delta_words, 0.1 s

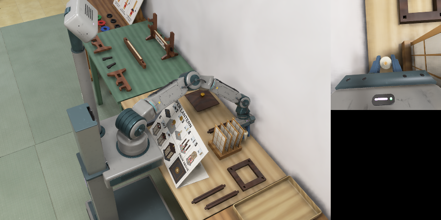R 503 1450 1126, 21 90 -39, -88 -1 -48, 29. Base. Camera 1498, 2 74 67, 100 -2 0

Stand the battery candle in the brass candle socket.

R up 1 close 10 B500500500
